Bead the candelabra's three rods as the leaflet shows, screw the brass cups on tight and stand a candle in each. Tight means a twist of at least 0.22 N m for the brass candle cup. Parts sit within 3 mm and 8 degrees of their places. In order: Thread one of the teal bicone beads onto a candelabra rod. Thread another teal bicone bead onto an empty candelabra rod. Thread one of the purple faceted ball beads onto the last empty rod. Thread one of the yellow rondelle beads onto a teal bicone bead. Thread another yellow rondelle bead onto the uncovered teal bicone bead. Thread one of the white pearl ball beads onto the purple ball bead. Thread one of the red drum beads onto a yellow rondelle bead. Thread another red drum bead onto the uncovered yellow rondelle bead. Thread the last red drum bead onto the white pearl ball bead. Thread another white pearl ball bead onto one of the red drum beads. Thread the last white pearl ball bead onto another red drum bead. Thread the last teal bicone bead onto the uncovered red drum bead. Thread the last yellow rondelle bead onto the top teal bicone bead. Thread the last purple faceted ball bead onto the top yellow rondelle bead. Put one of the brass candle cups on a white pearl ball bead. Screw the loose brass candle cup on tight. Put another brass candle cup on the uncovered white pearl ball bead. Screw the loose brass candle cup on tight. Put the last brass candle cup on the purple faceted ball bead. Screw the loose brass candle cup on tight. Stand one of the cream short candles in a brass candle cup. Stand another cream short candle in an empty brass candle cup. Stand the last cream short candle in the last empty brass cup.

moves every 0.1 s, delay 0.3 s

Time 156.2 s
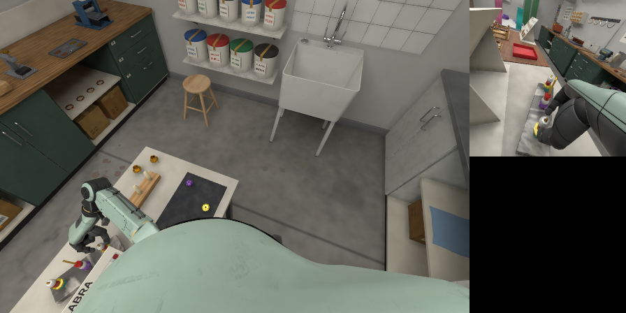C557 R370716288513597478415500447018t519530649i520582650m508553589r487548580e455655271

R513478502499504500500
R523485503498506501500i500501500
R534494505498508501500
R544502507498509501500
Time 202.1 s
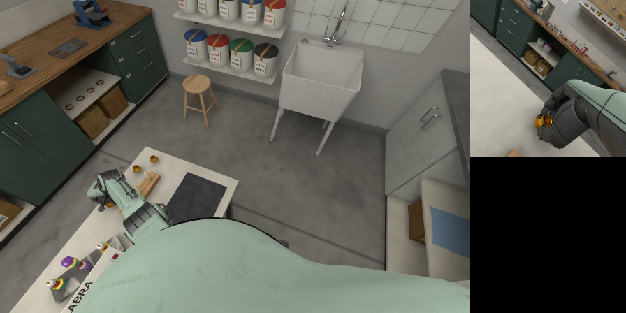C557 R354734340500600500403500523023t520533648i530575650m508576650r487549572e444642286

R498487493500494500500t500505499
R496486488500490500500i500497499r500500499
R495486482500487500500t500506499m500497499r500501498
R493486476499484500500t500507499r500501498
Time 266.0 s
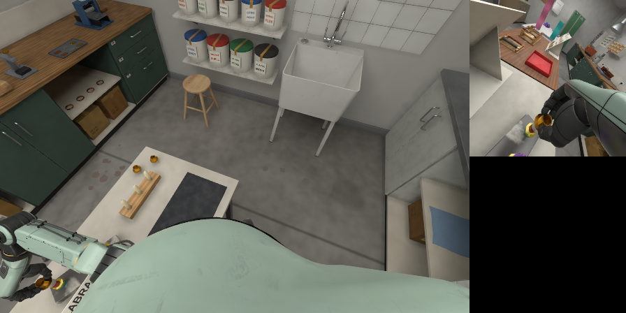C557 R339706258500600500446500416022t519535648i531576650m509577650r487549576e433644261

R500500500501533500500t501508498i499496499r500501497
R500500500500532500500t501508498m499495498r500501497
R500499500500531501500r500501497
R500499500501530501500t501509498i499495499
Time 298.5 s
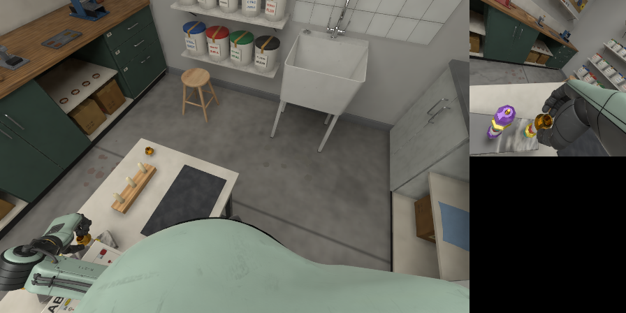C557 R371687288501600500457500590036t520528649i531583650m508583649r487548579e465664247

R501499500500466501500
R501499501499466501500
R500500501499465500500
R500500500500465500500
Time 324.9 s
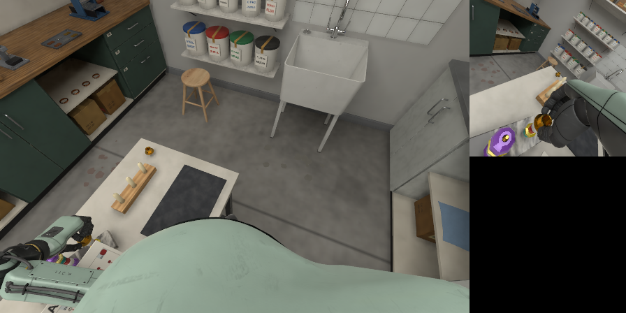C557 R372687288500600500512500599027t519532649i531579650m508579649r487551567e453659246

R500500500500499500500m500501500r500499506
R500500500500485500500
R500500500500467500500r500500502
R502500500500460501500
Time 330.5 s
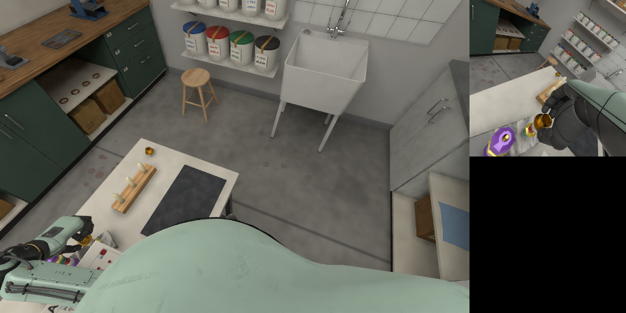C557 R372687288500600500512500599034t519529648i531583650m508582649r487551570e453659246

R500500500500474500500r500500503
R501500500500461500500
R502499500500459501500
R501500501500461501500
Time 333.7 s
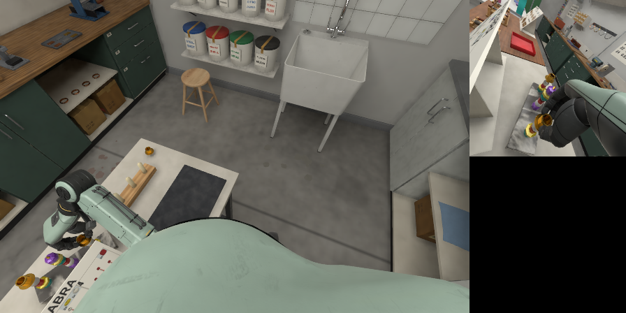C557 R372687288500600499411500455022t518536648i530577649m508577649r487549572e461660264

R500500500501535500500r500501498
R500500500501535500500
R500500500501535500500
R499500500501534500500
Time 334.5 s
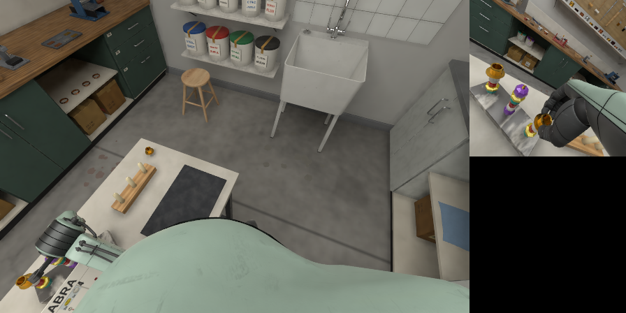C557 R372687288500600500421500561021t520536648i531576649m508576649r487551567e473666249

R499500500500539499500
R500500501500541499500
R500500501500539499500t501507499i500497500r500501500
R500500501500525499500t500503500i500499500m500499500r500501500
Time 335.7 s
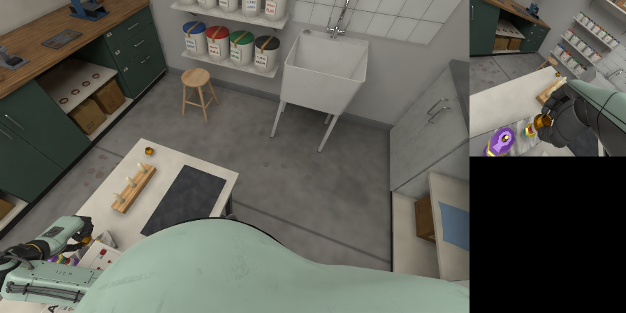C557 R372687288500600500512500599027t519532648i531579650m508578650r487551567e453659246

Ri500501500r500499507
R500500500500497500500t500501500r500499506
R500500500500482500500
R500500500500465500500
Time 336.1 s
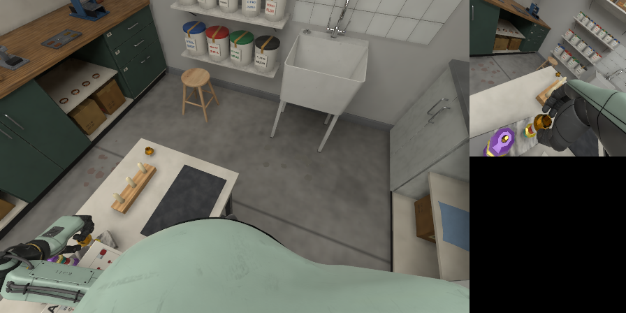C557 R372687288500600500512500599036t520528648i531583650m508583650r487548576e453659246

R502499500500459500500
R502499500500460501500
R500500500500461501500
R500500500500463501500
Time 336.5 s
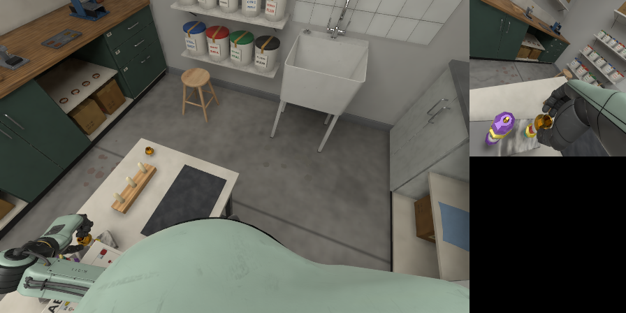C557 R372687288501600500476500597035t520529648i531583650m508583650r487548579e459662246

R500500500500465501500
R501500500500465501500
R501499500499465501500
R500500500499465501500
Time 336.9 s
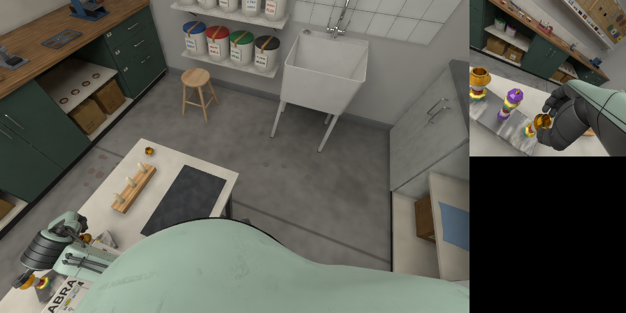C557 R372687288501600500426500568035t520529648i531583650m508583650r487548579e471666248

R499500501500465501500
R500500501500465500500
R500500500499464500500
R500500500499462500500
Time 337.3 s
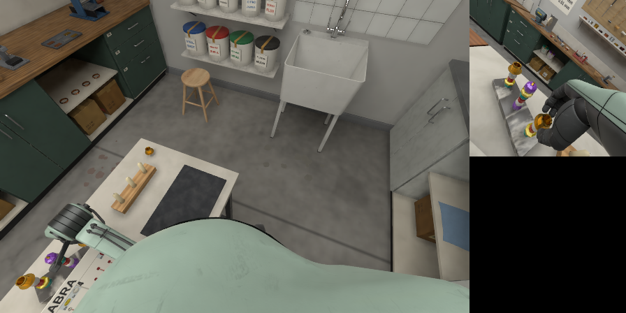C557 R372687288500600501401500513035t520529648i531583650m508583650r487548579e472665253

R500499500499461500500
R500499500499459500500t500499500i500501500
R500500501500457500500t500502500i500497500m500496500
R500500500500456499500t500506500i500493500m500493500
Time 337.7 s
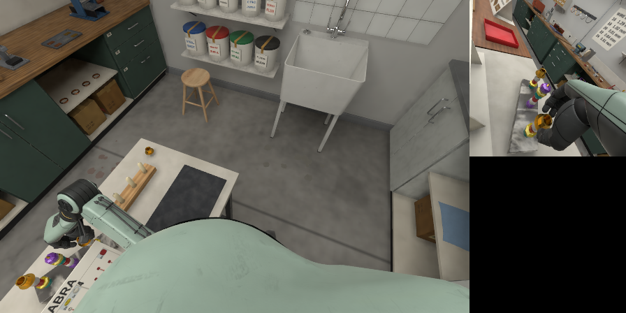C557 R371687288500600500410500457035t520529648i531583650m508583650r487548579e464661262

R500499500499463499500t500509500i500490500m500495500
R500498500499480500500t499508500i500496500m500495500
R500499500t499498500i500499500m500499500
Rt499501499i499499499m500499499
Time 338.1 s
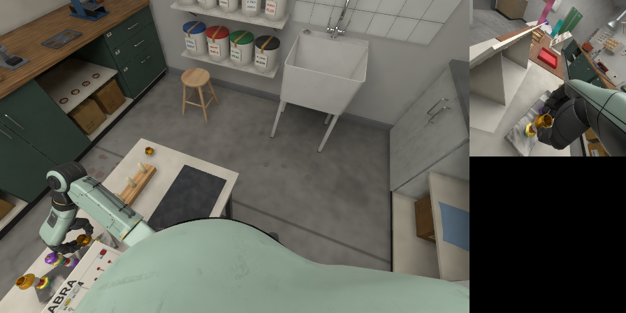C557 R372687288500600501447500415027t520533648i531579650m508578650r487548579e454655269

Rt500505499i499497499m500498499r500500497
Rt500506499r500500496
R500500500500507499500t500506499i500497500m500497500
R500500500500525499500i500496499m500496499r500500496
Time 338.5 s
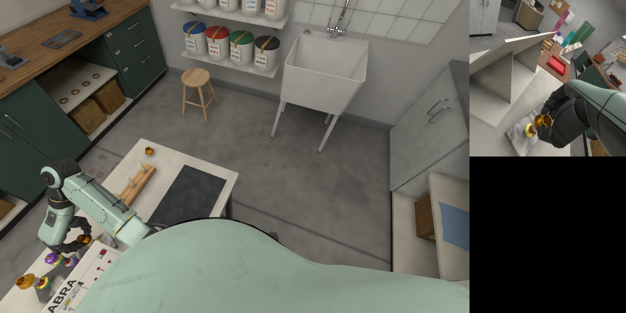C557 R371687288499600500456500410024t520534648i531577650m508577650r487548579e449652272

R501500500500539500500t501506499
R501500499500543501500t502507499i499495499r500500497
R501500499500542501500t502508498m499496499r500501497
R501500500500540500500t503509498i499495499r500501497
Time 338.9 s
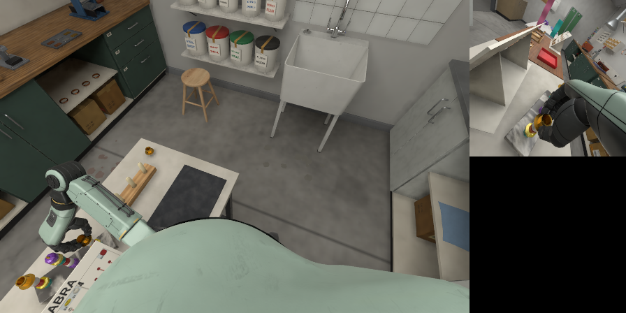C557 R372687288501600500429500430022t519535648i531576650m509576650r487548573e457657268

R500500500500538500500m500495498r500501497
R500500499501538500500t503509498m500495498r500501498
R500500499501537500500r500501498
R500500499501535500500r500502499
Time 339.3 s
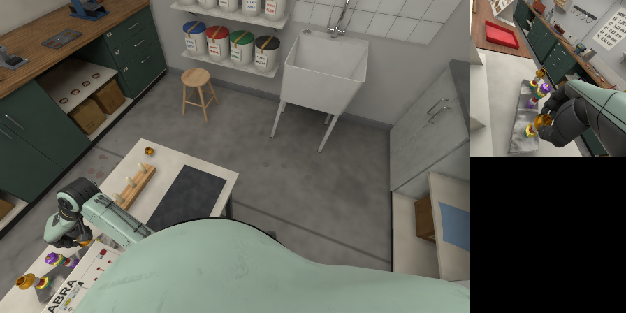C557 R372687288501600499403500478021t519535648i531576650m508576650r487549570e466663260

R500500499501534500500
R500500500501534500500
R500500500501534500500
R500500499500535500500
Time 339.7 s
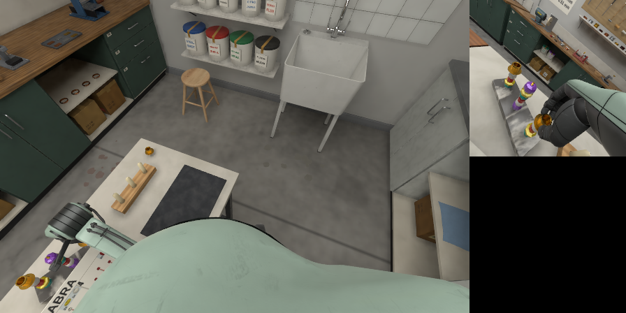C557 R372687288500600499406500533021t519535648i531576650m508575650r487551568e472666252

R500500499500536499500
R500500500501537499500
R500500500501538499500
R500500500500540499500
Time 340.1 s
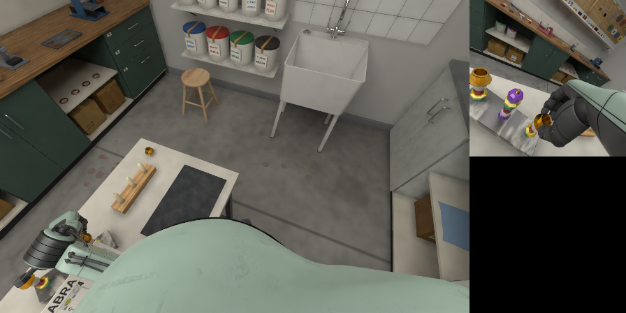C557 R372687288499600499436500577021t520535648i531576650m508575650r487551568e471666248

R500501500500542499500m500497499r499500499
R500500500500532499500t501504499i500497499m500498499
R500500500500514498500t500501500i500501500m500501500r501500500
Rt500499500r501500501
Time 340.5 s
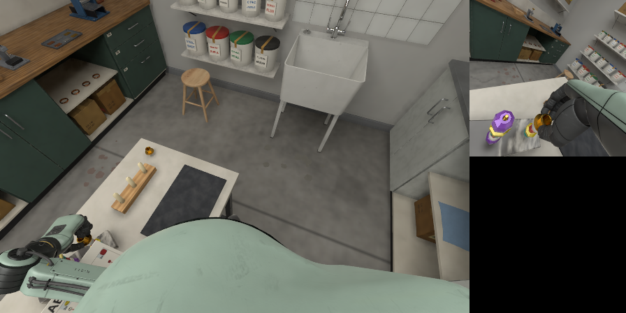C557 R372687288499600500491500600021t520535648i531576650m508575650r487551568e461663246

Ri500501500m500501500
Rt501499500i500501500m500501500
Rt500499500i500502500m500502500
Rt500495500i500506500m500506500r500499501
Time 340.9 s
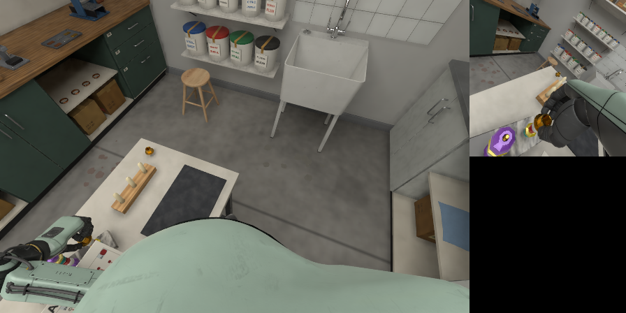C557 R372687288500600500512500599024t519534649i531577650m508576650r487551568e453659246

Rt500494500i500506500m500506500r500498505
Rt500496500r500499506
Rt500499500m500502500r500499507
Rt500501500r500499506
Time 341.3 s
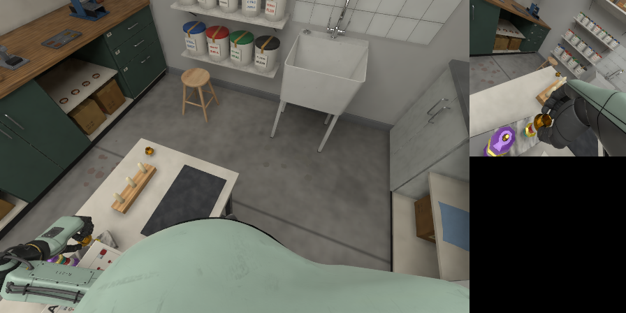C557 R372687288500600500512500599031t519530649i531581650m508580650r487551569e453659246

R499500500500489500500r500499505
R500500500500471500500
R502500500500461500500
R502499500500459501500
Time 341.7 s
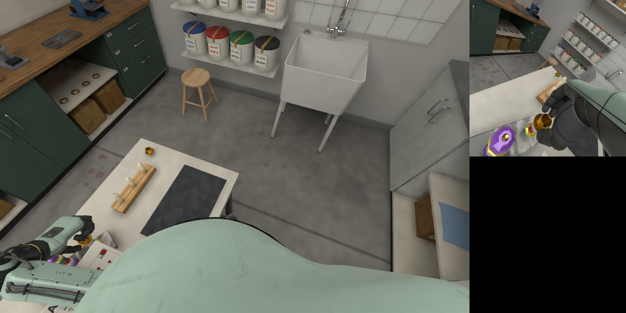C557 R372687288500600500509500600036t519528649i531584650m508583650r487549578e453659246

R501499501500460501500
R500500500500462501500
R499500500499464501500
R500500500499464501500
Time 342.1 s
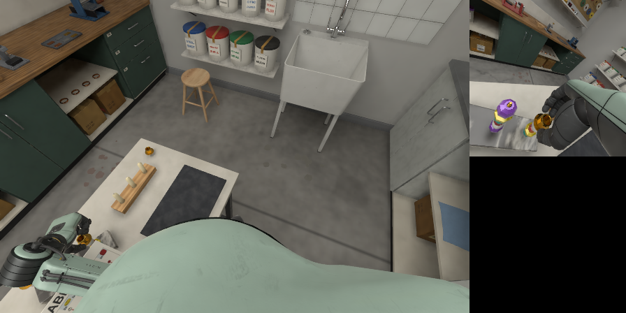C557 R371687288501600500453500588036t520529649i531584650m508584650r487549579e465664247

R501499501500465501500
R501500501500466501500
R500500500499466501500
R500500500499464500500
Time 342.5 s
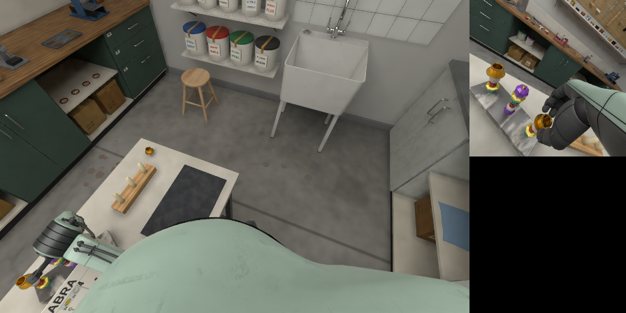C557 R372687288501600500413501550036t520529649i531584650m508584650r487549579e472666249

R499500501500463500500
R500500501499463500500t500503500i500497500m500497500
R500499500499461500500t500506500i500494500m500494500
R500499500499461500500
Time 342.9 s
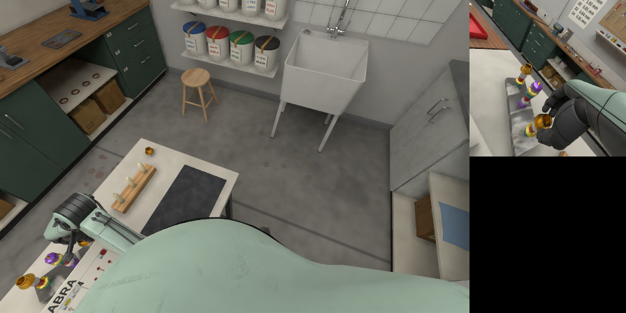C557 R372687288500600501400500490036t520529649i531584650m508584650r487549579e469664256

R500499501499474500500t500504500i500494500m500495500
Rt500504500i500494500m500495500
Rt500502499i499499499m500500499
Rt500506498i499498499m500499499r500500498
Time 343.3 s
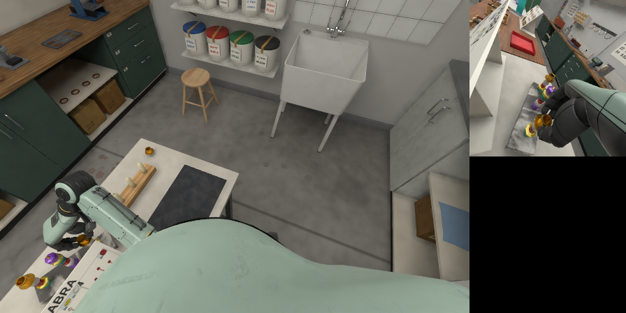C557 R372687288500600500417500444025t520534649i531578650m508578650r487549579e462660264

Rt500510497i499496498m500497498r500500496
R500500500500502500500
R500500499500516500500i499494499m500496499r499500496
R500499499500532500500r499500497
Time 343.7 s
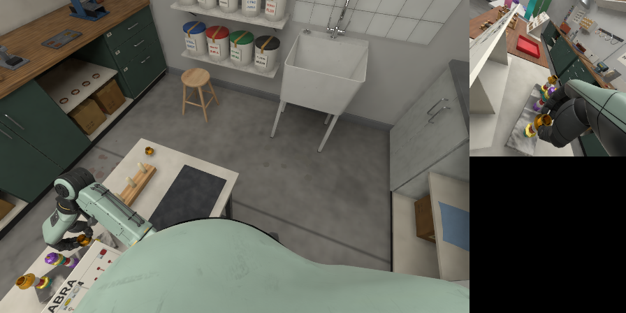C557 R372687288500600500419500442023t520535648i531577650m508577649r487549578e460659265

R500499499500539500500t502509498r500500497
R500500500501538500500r500501497
R500500500501537500500
R500500500501536500500r500501497
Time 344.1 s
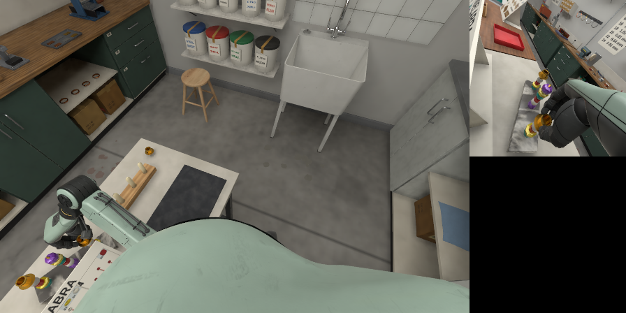C557 R371687288501600499402500478021t518535648i531576650m508576649r486549573e467663259

R500500500501535500500
R500500500501534500500r500501497
R500500500500534500500
R500500500500535500500
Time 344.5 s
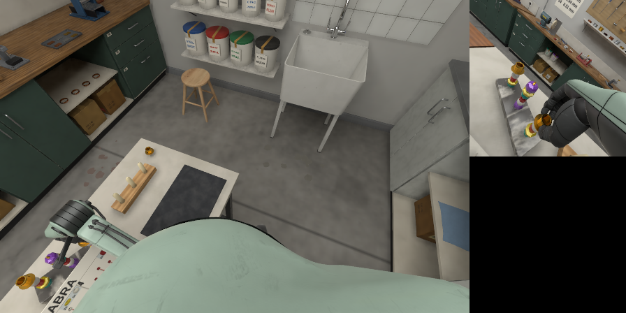C557 R372687288501600499404501528021t519535648i531576650m508576649r486550570e472666253

R500500500501536500500
R500500500501536499500
R499500500500537499500
R499500501500539499500
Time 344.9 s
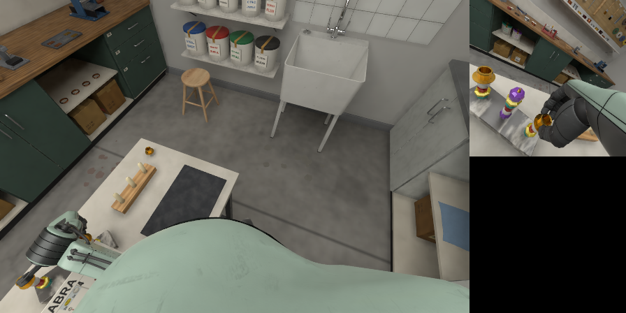C557 R372687288499600500437500578022t519535648i531576650m508576649r486551568e470666248

R500500501500541499500
R500500500500537499500t502506499i500497499m500498499r500501500
R500500501500522499500t501502500i500499500m500499500r500501500
R500500501t501500500i500501500m500501500r500499500
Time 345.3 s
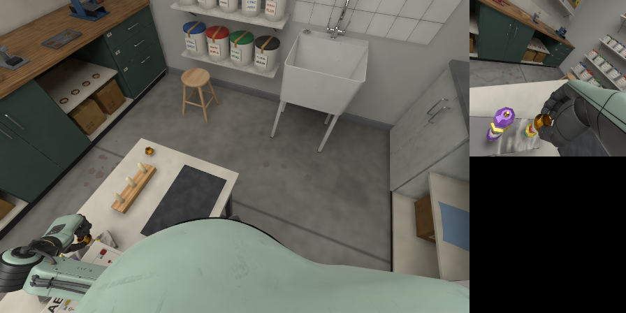C557 R372687288500600500484500599021t518535648i531575650m508576649r486551568e461663247

Rt501500500r500499500
R500500500500500500500t501500500i500502500m500502500
Rt500499500i500502500
Rt500496500i500504500m500504500
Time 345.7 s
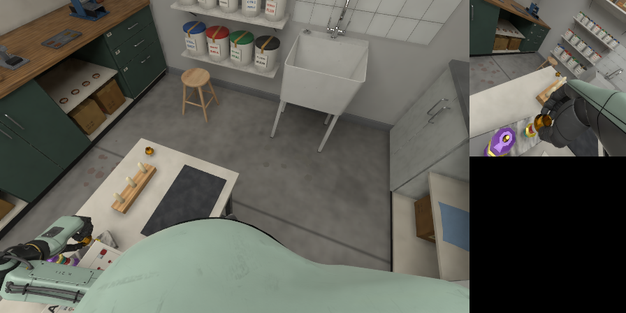C557 R372687288500600500512500599024t518533649i531576650m508576649r486551568e453659246

Rt501494500i500506500m500505500r500499504
Rt501496500m500505500r500499506
Rt501499500r500500508
Rr500499507
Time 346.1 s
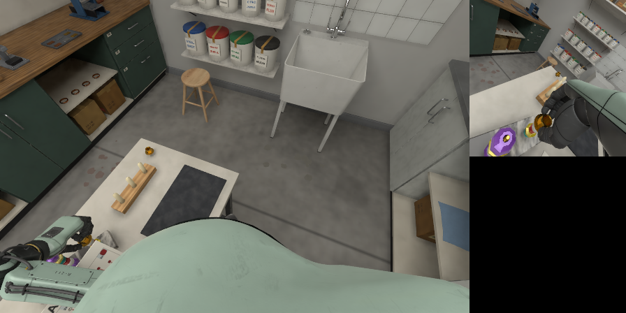C557 R372687288500600500512500599030t518531649i531580650m508580649r486551568e453659246

R500500500500494500500r500499505
R501500500500478500500r500499503
R502500500500464500500
R502500501500460501500r500500501
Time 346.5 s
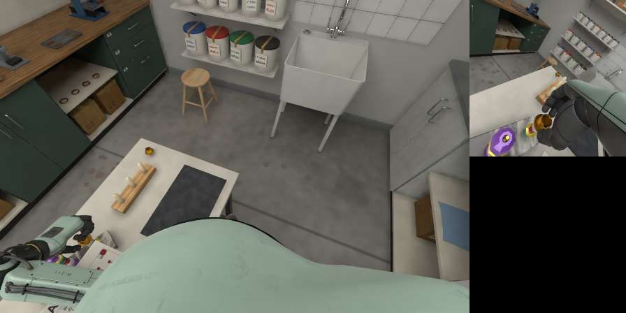C557 R371687288500600500511500599036t519528649i531583650m508584650r486549577e452659246

R501500501500460501500
R500500500500461501500
R500500500500463501500
R500500500500465501500
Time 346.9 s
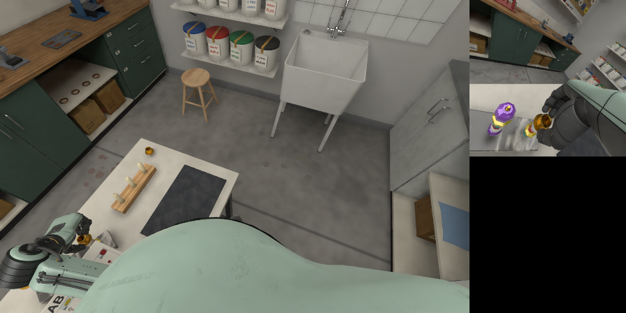C557 R371687288500600500459500591036t519529649i531583650m508584650r486549579e463664247

R501500500500465501500
R501500500499465500500
R500500501499466500500
R499500501499465501500
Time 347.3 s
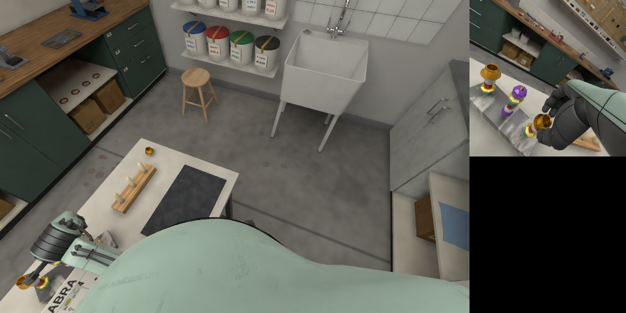C557 R372687288500600501413500549036t519529649i531583650m508584650r486549579e473666250

R500500500500464501500
R501500500500464500500
R500500501499463500500
R500500501499460500500
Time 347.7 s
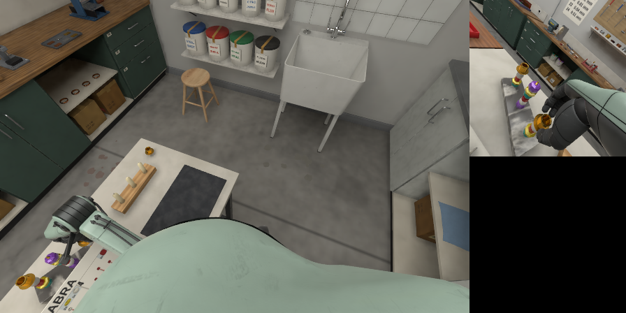C557 R372687288500600500400500504036t519529649i531584650m508584650r486549579e472665254

R500500500499463500500
R499499500499479499500
R500499500
hold
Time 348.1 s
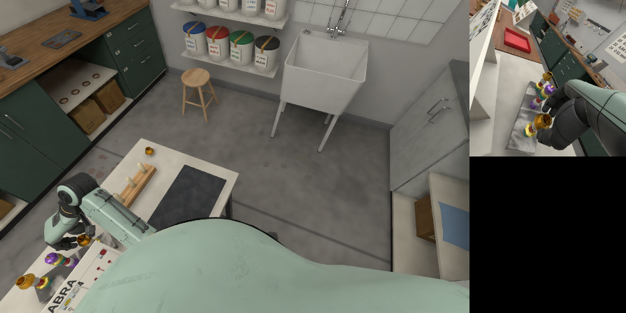C557 R372687288499600501415500448036t519529649i531584650m508584650r486549579e464661262

Rt500502500i500497500m500498500
Rt500505500i500494500m500496500
Rt500505500i500494500m500496500
Rt500504500i500494500m500496500
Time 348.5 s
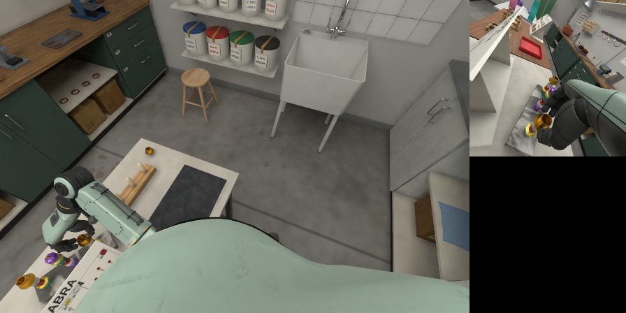C557 R372687288500600500421500439035t519529649i531583650m508583649r486549579e459659266

Rt500504500i500494500m500496500
Rt500504500i499499499m500496500
Rt500499500i499500499m500495500
Rt501507498i499493498m500497499
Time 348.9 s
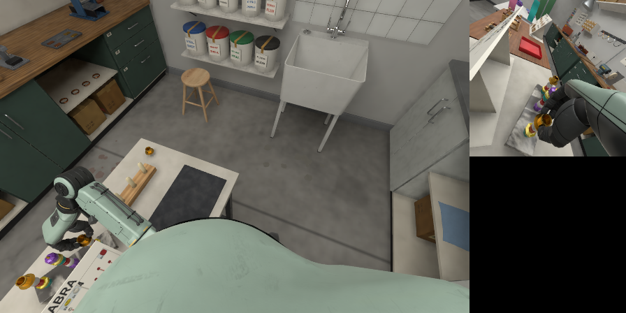C557 R372687288500600500421500439024t519534649i532577651m508578650r486549579e460659266

Rt502517495i499487497m499494497r500500497
Rt502521494i498486497m499492496
Ri498488497r500500496
Ri498488496r500500497
Ri498487496r500500497
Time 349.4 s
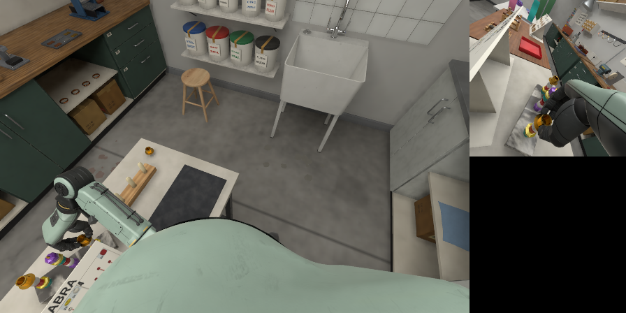C557 R372687288500600500421500439021t520535648i532575650m508576649r486549578e460659266

Rt502520494m500492497r500500497
Rt502521493r500501497
R500500500500503500500
R500500500500513500500t502522493i497486496r500501497
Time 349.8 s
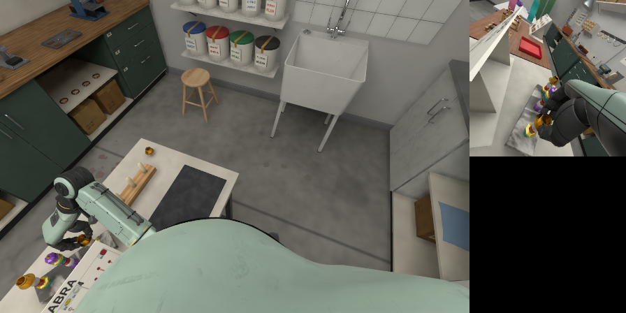C557 R372687288500600500421500439020t519536648i532575650m508575649r486549573e460659266

R500500500500521500500m500491497r500501497
R500500500501524500500t503523492i497486495m500491496r500501497
R500500500501525500500r500501498
R500500501500525500500t506523493m499490496r500501499
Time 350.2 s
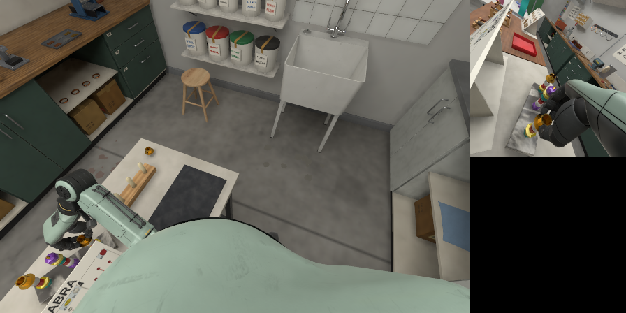C557 R372687288500600499411500454020t517536648i532574651m508576649r486550569e463661263

R500499501500525500500
R500499501501524500500t508524492
R500500501501524500500t508525492i497486496
R500499501501525500500t508527491i497485495m500489495
